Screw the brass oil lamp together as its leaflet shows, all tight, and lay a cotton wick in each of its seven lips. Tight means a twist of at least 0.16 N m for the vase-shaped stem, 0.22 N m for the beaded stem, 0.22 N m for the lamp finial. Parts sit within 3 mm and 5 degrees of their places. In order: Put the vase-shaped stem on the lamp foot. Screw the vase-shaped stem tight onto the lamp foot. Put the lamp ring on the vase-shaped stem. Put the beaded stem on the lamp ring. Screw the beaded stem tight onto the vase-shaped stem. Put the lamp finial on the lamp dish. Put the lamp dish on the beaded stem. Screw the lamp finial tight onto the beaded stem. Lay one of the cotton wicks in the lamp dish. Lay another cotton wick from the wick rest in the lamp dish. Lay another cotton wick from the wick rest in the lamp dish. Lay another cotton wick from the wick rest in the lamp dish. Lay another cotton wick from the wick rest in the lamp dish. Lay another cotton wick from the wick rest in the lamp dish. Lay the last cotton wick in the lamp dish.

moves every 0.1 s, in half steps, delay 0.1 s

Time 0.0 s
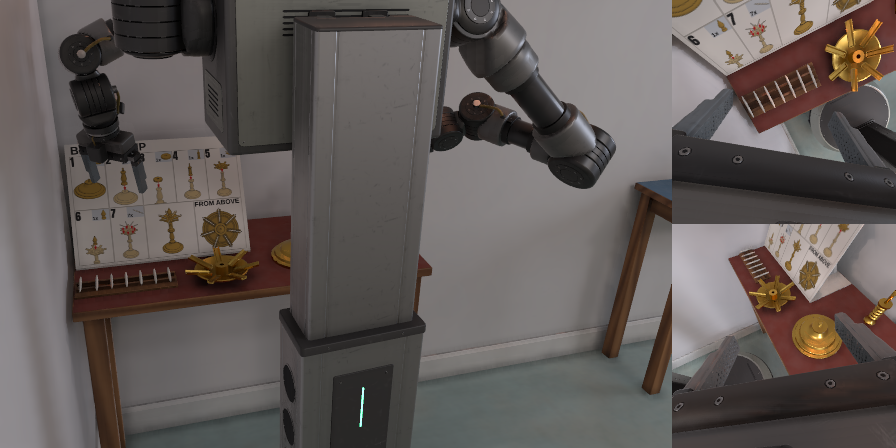C525 R512632597417554511504486599110e621603555 L386638582507596526594503466110e425540591

hold
R500506500 L500506500
R500520500e499518498 L500520500e500520500
R500536500e499536498 L500536500e500536500
R500548500e499548498 L500548500e500548500
R500550500e499548498 L500550500e500548500
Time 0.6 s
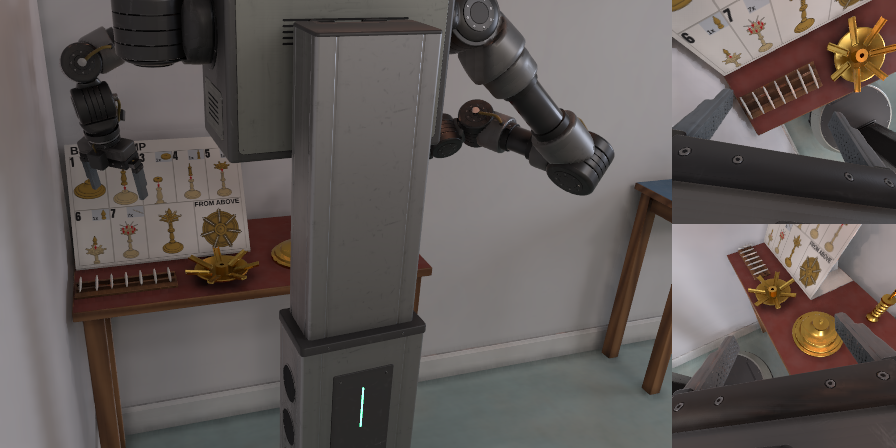C525 R513639597417554511504486599110e620608554 L386645582507596526594503466110e425546591

R500542500e501544502 L500542500e500544500
R499526498e502534506 L500526500e500530500
Re502516506
hold
L499500498
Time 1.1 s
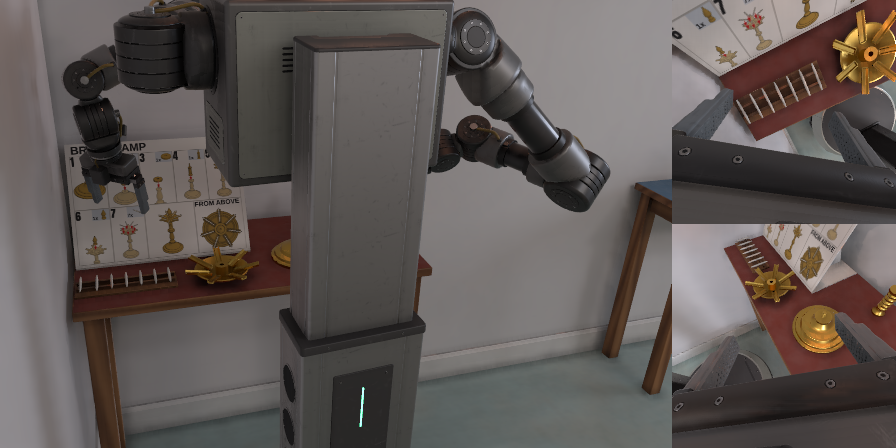C525 R512644597417554511504486599110e621615555 L386650583507596526594503466110e426553591

hold
hold
hold
B499500495
B497500486
B495500476
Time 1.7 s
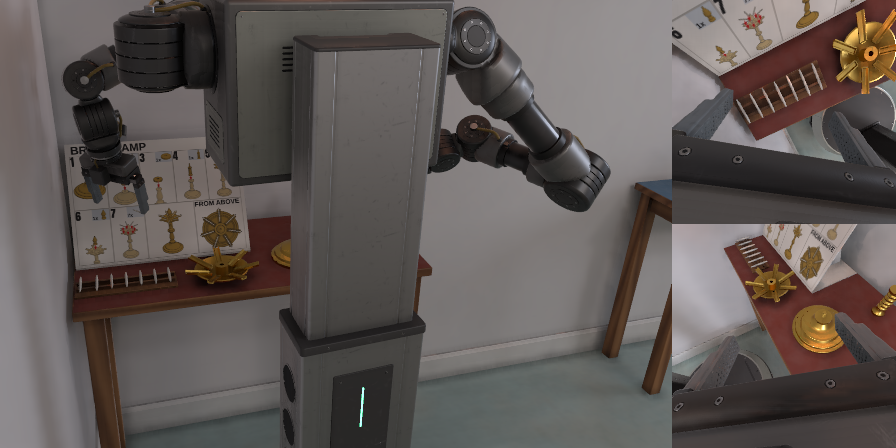C525 R513645597417554511505486599110e622615552 L387651583507596526594503465110e427553591

B492500466
R504500499 L503500501 B490500457
B489501448
L503500501 B487501440
B485501434
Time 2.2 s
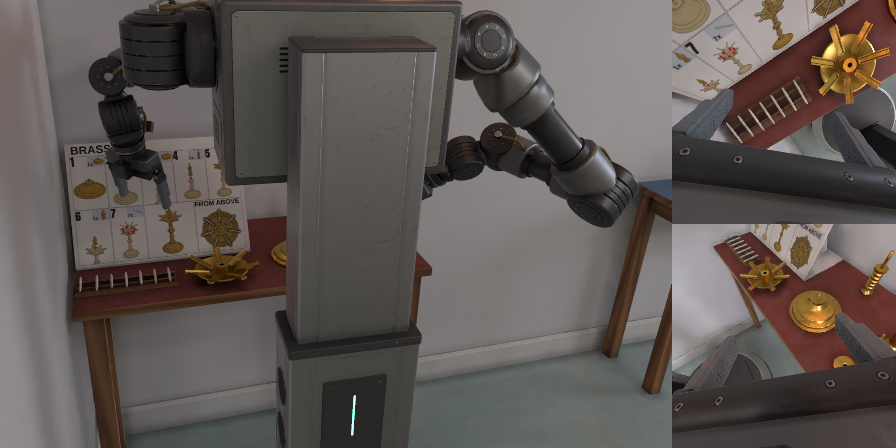C525 R529645589419554524519486597110e630615526 L401651595511596524587503451110e444553597

B484501430
B483501423
B482501419
B481501418
B481501416
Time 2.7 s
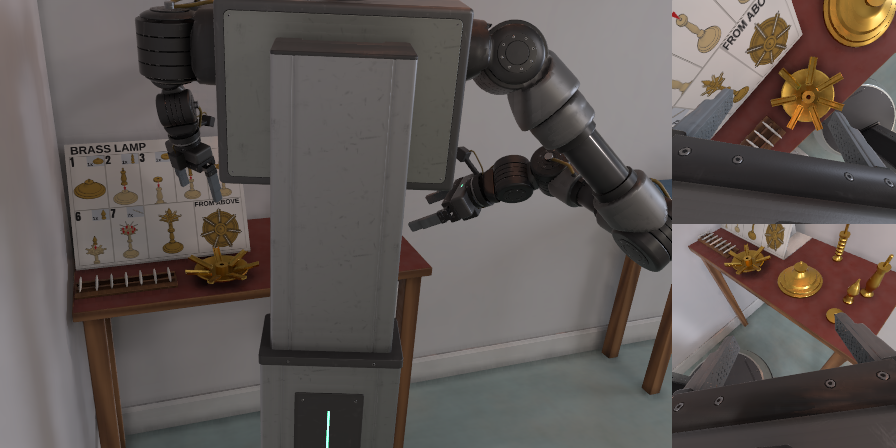C525 R553645569429554545545486588110e633615480 L432651609517596521571503429110e475553599

L500498500 B481501416
B481502417
R500500500 L500500500 B482501420
B483501424
B484501429
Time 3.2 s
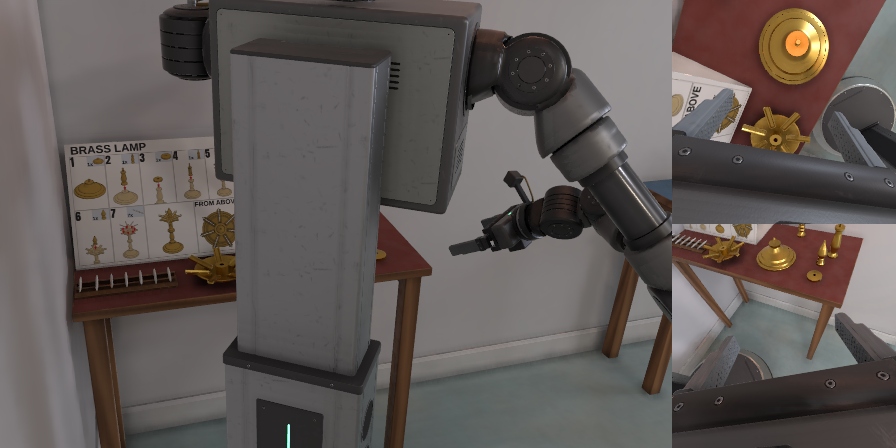C525 R571645543443554562567486573110e625615441 L465650615522596515549503413110e500553595

B485501434
L497500499 B487501442
B489501450
B491501458
R499500503 B493501469
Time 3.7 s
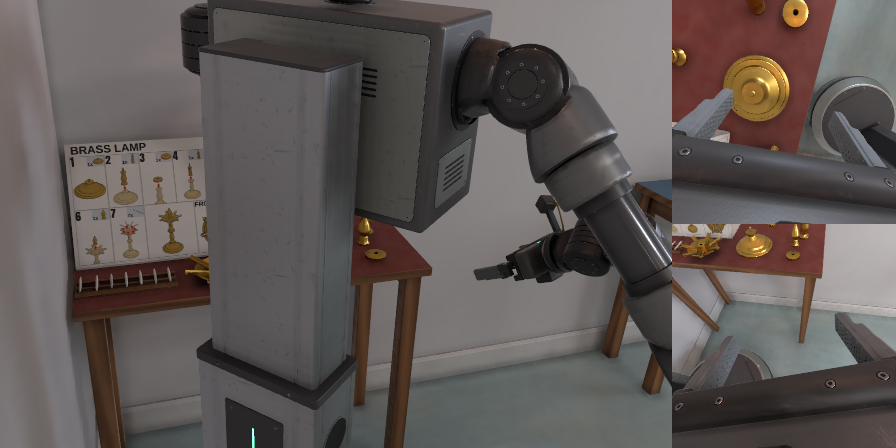C525 R580645517461554574583486554110e607615402 L495650612525596510526503404110e526553583

L497500503 B495501478
B497500488
R499500503 L496500501
L498502501
hold
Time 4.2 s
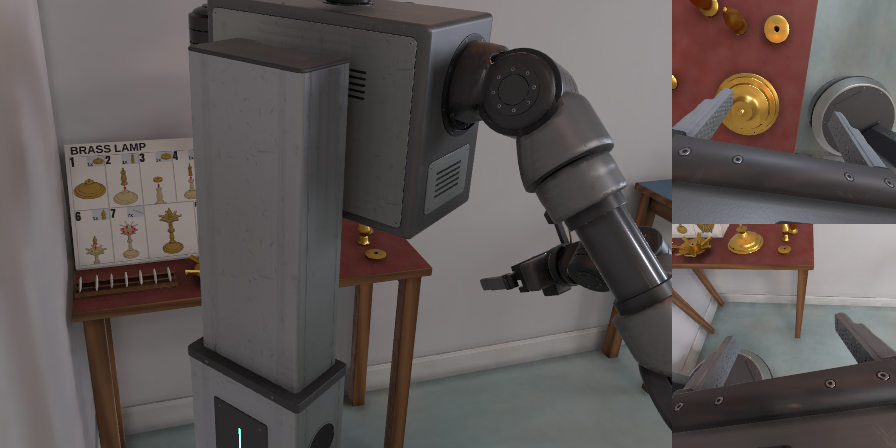C525 R581645511465554576586486549110e603615397 L502650610525596508521503402110e530553581

hold
hold
hold
L494502500501500502500
L480508503502500506500
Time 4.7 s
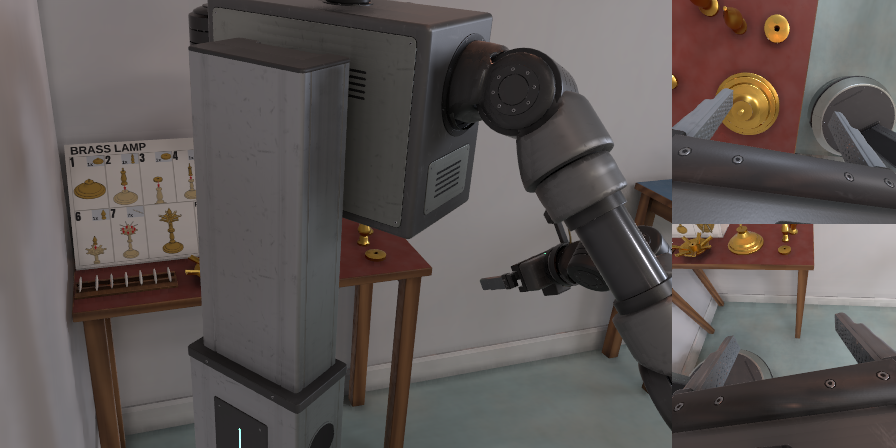C525 R581645511465554576586486550110e603615397 L501651610525596508521503402110e529553581

L455516506503502514500e496510506
L429524509506502523500e494514507
L402528512508504533500e493522505
L380528514511504541500e494530502
L356522514512506549500e494534502
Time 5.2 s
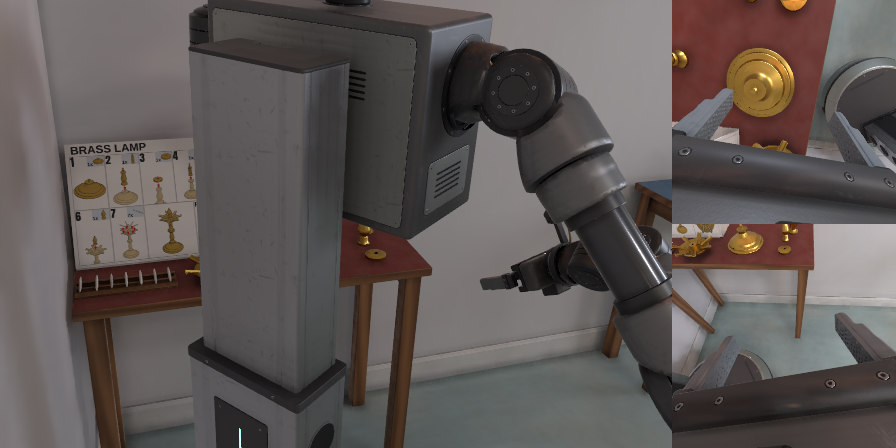C525 R581645511465554576586486550110e603615397 L488655612511599511519509402110e528556582

L335514516512508555500e489540506
L318498515512510562500e488544507
L310478516512514568500e487546505
L308456517512516572500e488548502
L314434517510518575500e485556499
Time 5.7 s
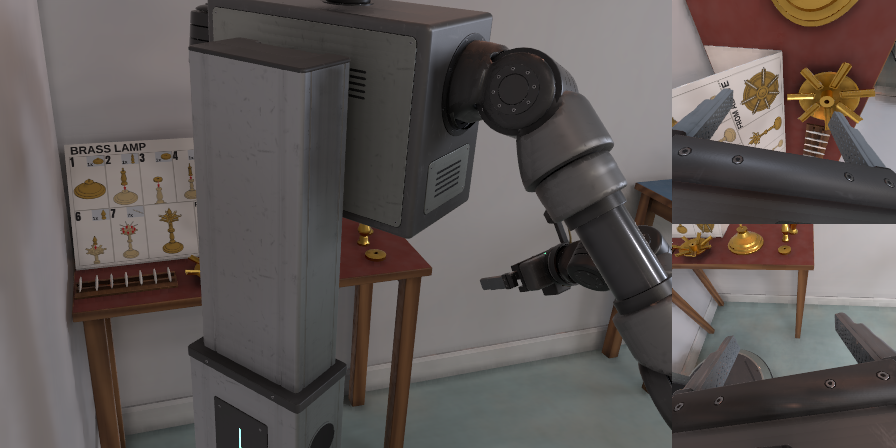C525 R581645511465554576586486550110e603615397 L444656616462590523500525403110e524568585

L327414516509520578500e484556497
L347398518507522578500e485556495
L370386522505524577500e482554496
L396378523503524573500e481554494
L420376525502524570500e481552494
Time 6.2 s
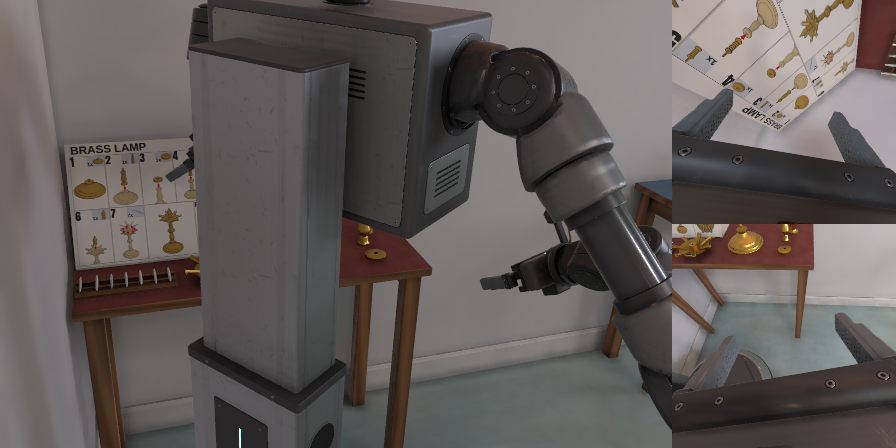C525 R581645511465554576586486550110e603615397 L408636620425555537470522407110e520578586

L445384524500524564500e481550494
L464392524499522560500e481546494
L483406523498522552500e483540494
L493420522498518546500e485534493
L500436517499516537500e485530493
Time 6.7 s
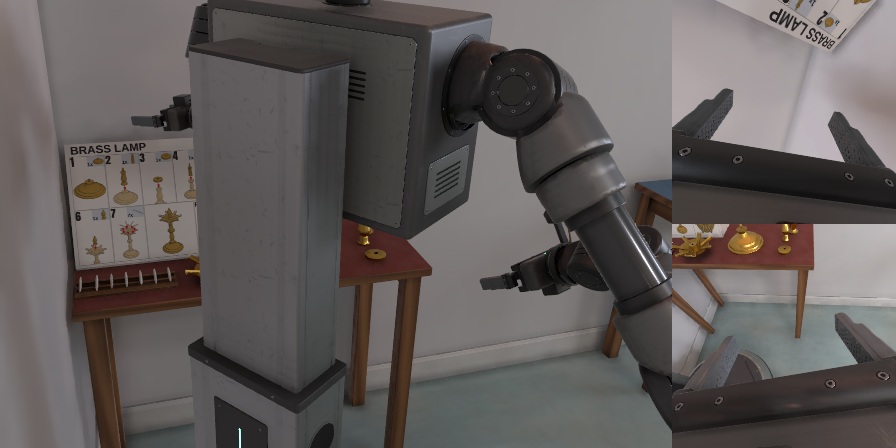C525 R581645511465554576586486550110e603615397 L395607627416510554445496416110e515589585

L505454513500512528500e489524493
L505472507500508517500e492516496
L503486503499504509500
hold
hold
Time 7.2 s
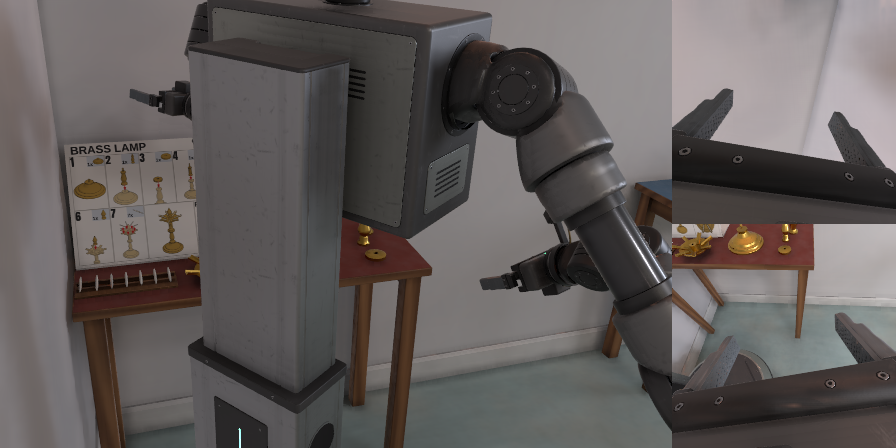C525 R581645511465554576586486550110e603615397 L395598629420497560441486420110e513592585

L499498503501500502500
L494478507503504509500
L488452515507508519500
L487418524510516533500
L495390534513524546500e434570501
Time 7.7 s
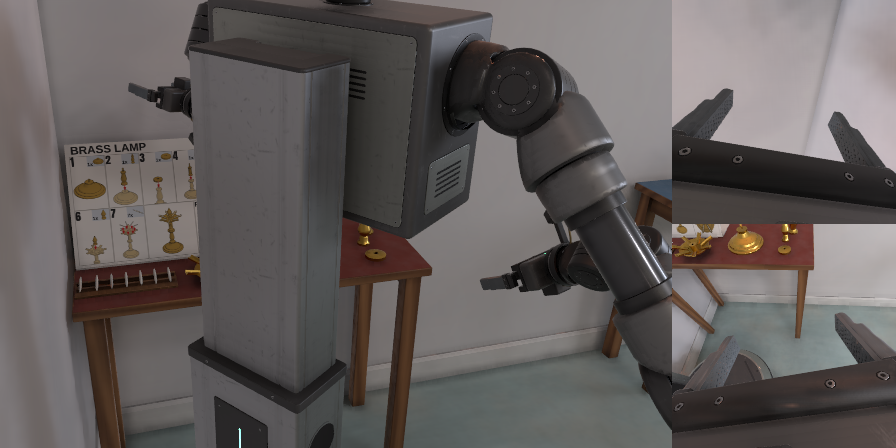C525 R581645511465554576586486550110e603615397 L395594630422491562440483422110e511595584

L520372542511536560500e413590494
L550368550508546567500
L595388557497558578500
L625414556487564586500
L607444542479558578500e296598455
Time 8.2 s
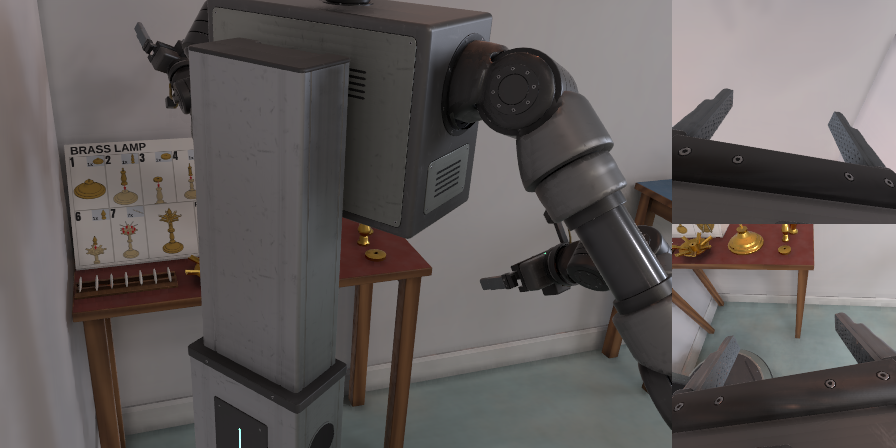C525 R581645511465554576586486550110e603615397 L403565641459456580433456441110e489616582

L567460525477546564500e271570456
L552474519471538555500e259538452
L564486523467534555500e253502448
L589514529462530559500e271470456
L607542531459526562500e296438472
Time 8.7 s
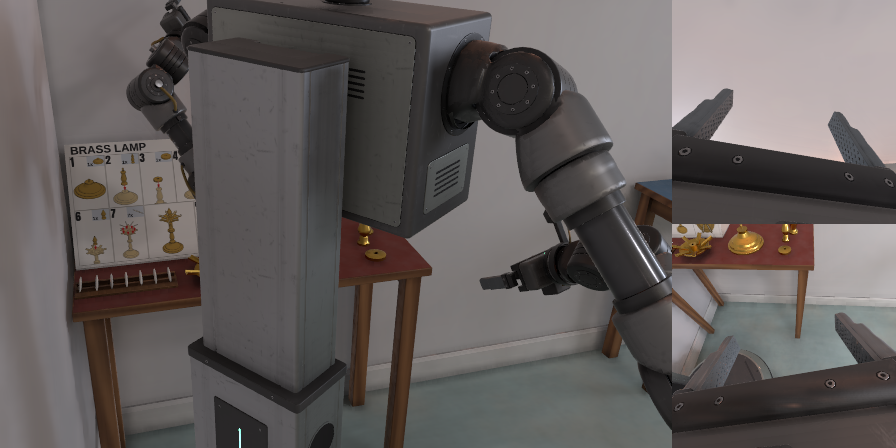C525 R581645511465554576586486550110e603615397 L422555649516469594453414479110e436631571

L613570529461520568500e331420487
L605584525466516570500e365410505
L594590517474512569500e407416519
L585586511482510568500
L579576507491512567500
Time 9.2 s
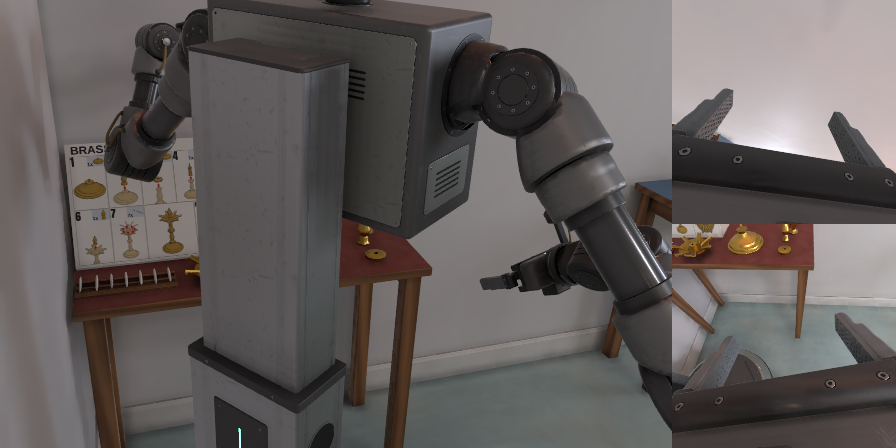C525 R581645511465554576586486550110e603615397 L450574656536517592512402514110e396610571

L576562504499512566500e484444550
L573548503506514564500e490444548
L575536500511514560500e508456550
L578520499515518554500e530474553
L588508496519520551500e551488558
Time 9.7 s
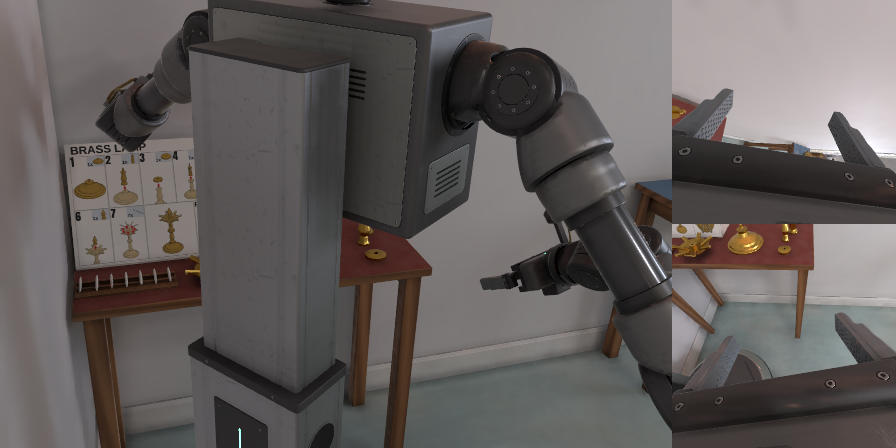C525 R581645511465554576586486550110e603615397 L468587657531533589563422507110e397599583

L598498490519522546500e565496561
L607488484522524543500e569488560
L617480476523528539500e571482559
L625476469523530534500e568472558
L630472459521534528500e574470556
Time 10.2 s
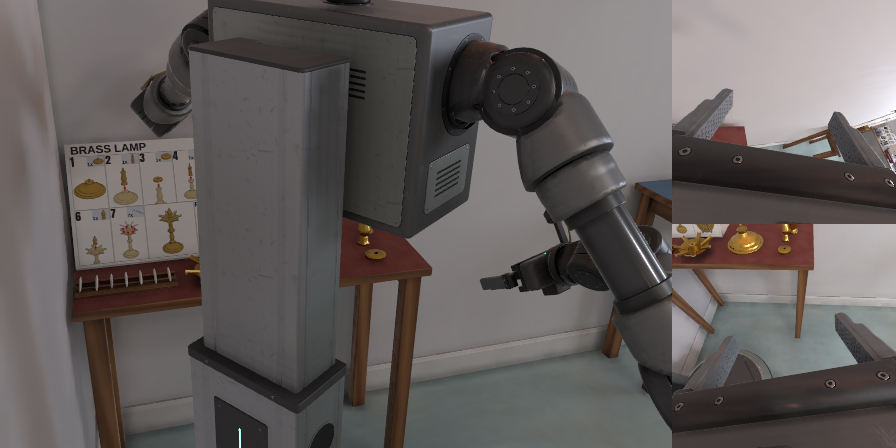C525 R581645511465554576586486550110e603615397 L491586654535530589585449483110e411597595

L626476450519534523500e572464552
L617482442513534517500e567458548
L608490439509532514500e559452544
L598498436502532512500e552444543
L587510434497530510500e550446537
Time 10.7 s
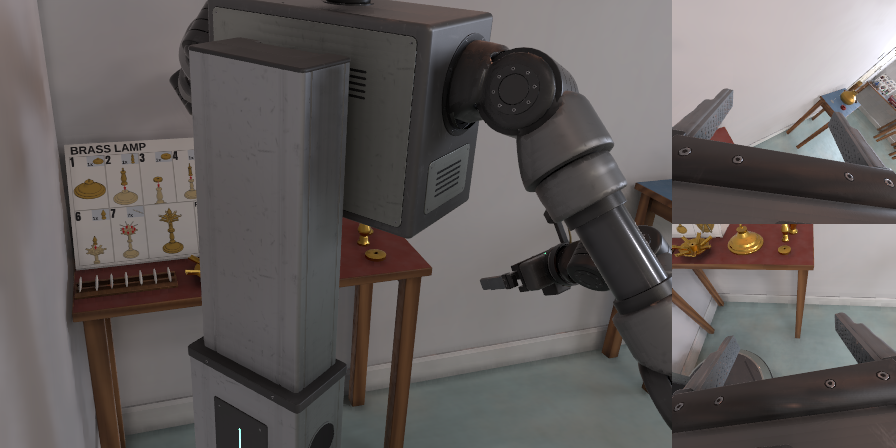C525 R581645511465554576586486550110e603615397 L521581643553525581584471454110e428588608

L575520432493530509500e546448528
L566532431489528510500e543452525
L556542431485526512500e538446522
L546552428480522514500e544444522
L532572424473520519500e545438520
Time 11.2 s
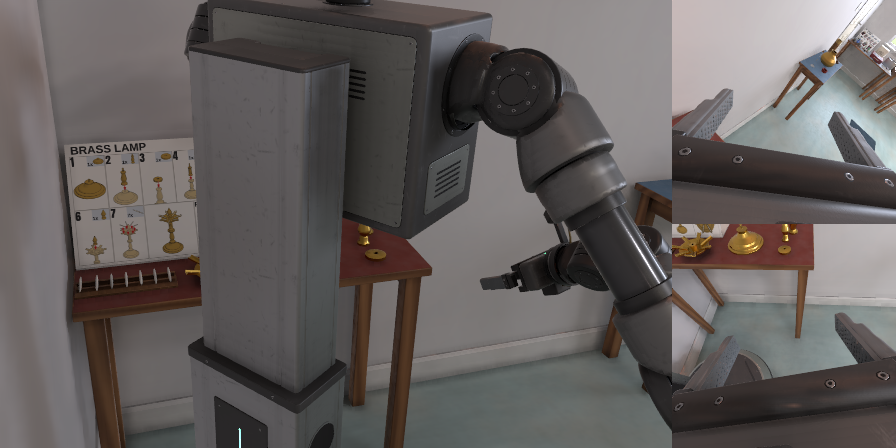C525 R581645511465554576586486550110e603615397 L539586626568535565573475437110e440575616

L517588419466518523500e543432518
L496608419457512528500e542426515
L474620418448502532500e543434512
L452624422445492537500e545446507
L433624429444484540500e537468501
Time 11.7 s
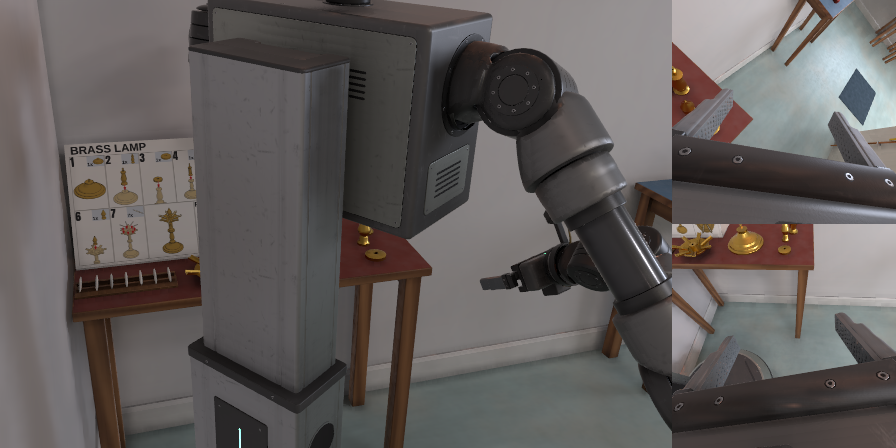C525 R581645511465554576586486550110e603615397 L542609607564564541571469437110e451559620

L415616442451478546500e539468501
L404608459459476551500e540470500
L413582489476482551500e544464499
L428562512489490546500e544466499
L455534529502500533500e537470497
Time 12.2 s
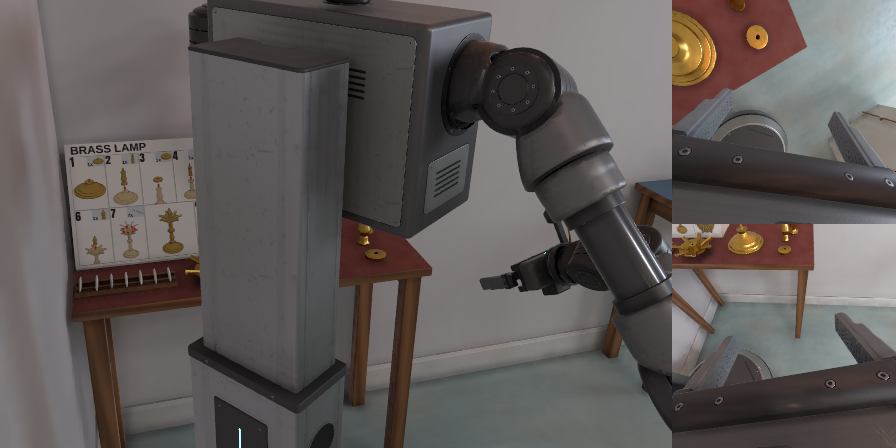C525 R581645511465554576586486550110e603615397 L521637595528594520590481461110e460551620

L476516532506504523500e528482496
L490504521
L496502508502502506500
hold
L500500500
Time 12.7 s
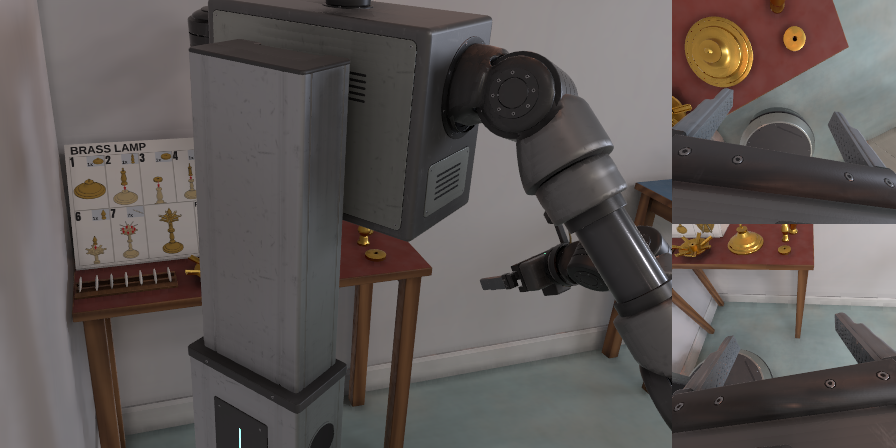C525 R581645511465554576586486550110e604615397 L515642600511597522592498461110e465547619

hold
R499502509
R497502522503498501500
R495506544505496502500
R492512565508492504500
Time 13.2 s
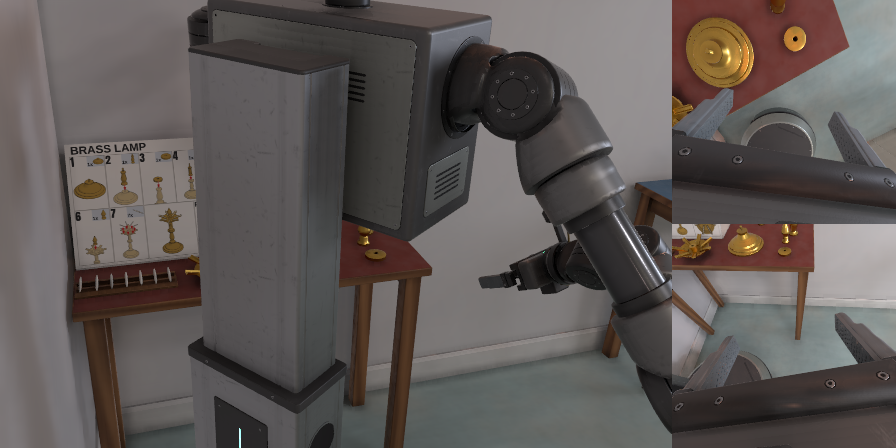C525 R581645515463553577585486550110e604618401 L515642600511597522592499460110e466547619

R493520586510488503500
R494526605509484501500
R500524615512480498500
R502516616517474494500
R510504598519470493500
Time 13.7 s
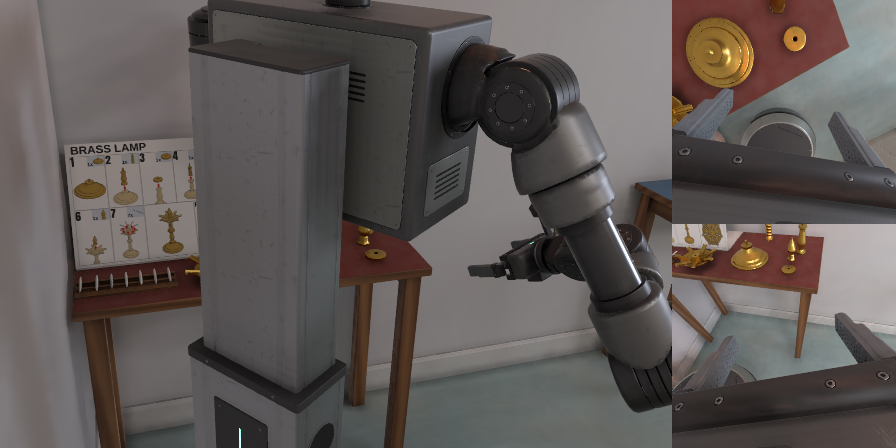C525 R580650537453546576578482560110e605628422 L515642600511597522592499460110e466547619

R518496568512466493500
R529494538501466491500
R535498519491468486500
R539502509481472477500e574432575
R546504504478474468500e582414572
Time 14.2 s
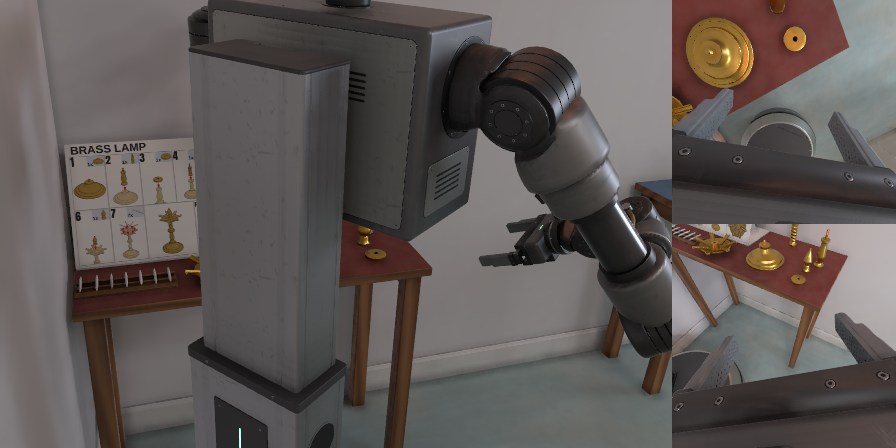C525 R586650551437551559554474580110e621621450 L515642600511597522592499460110e466547619

R559500504476476458500e587398568
R573496501475478449500e585390569
R589486499477482442500e577380564
R602478494480484435500e567372556
R607470484485482431500e556370543
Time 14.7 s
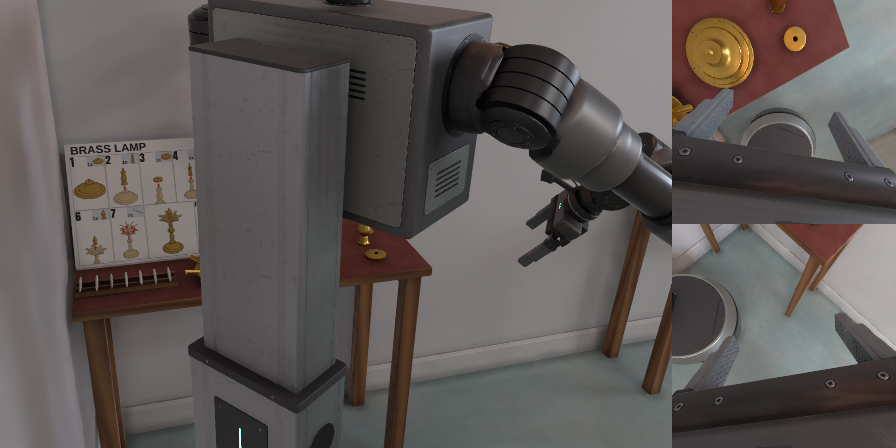C525 R605649551459584536527473592110e640593466 L515642600511597522592499460110e466547619

R605462472489480429500e546376528
R590460461491480435500e538388510
R564468449493480447500e528410494
R536478446495482463500e520432484
R519488453498486477500e514450480
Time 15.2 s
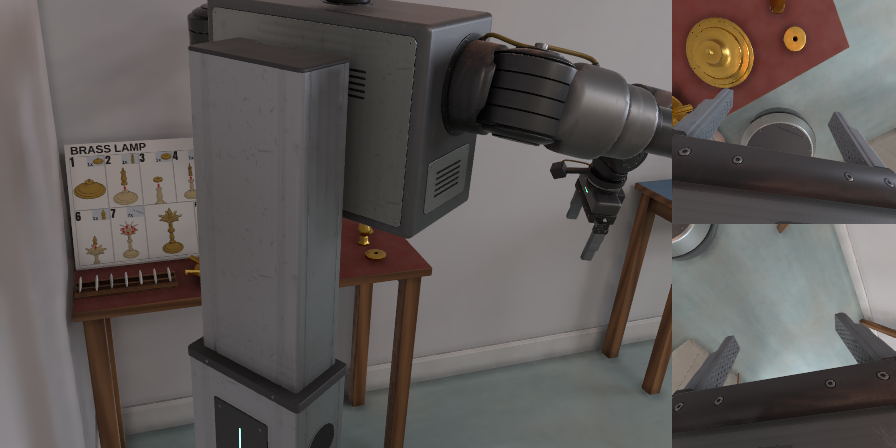C525 R625641541499596527498473596110e649568468 L515642600511597522592499460110e466547619

R507494468498490488500e510466486
R503498484e504484494
Re500498500
hold
hold
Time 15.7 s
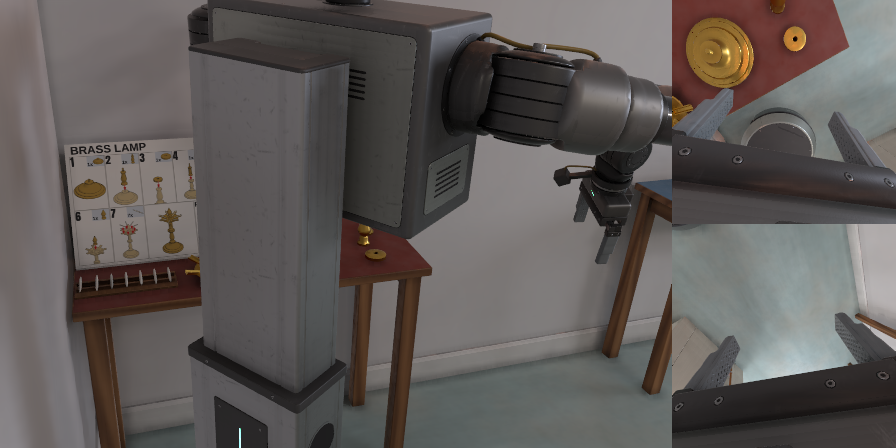C525 R626640537503596526492474596110e650564465 L515642600511597522592499460110e466547619

hold
B506500495
B517500488
B531499479
L508504505 B542499472
B551499466
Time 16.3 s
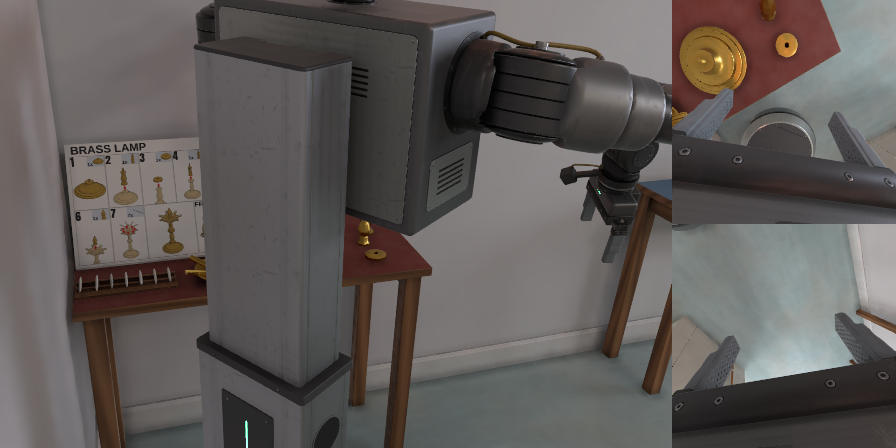C525 R633639538504596527496474596110e656564466 L525641605512597522590498456110e481547630

R505502502500500500500 B559498462
R502500499 L502500499500502500500 B563498457
B566497455
L502500499 B567497454
B565497456
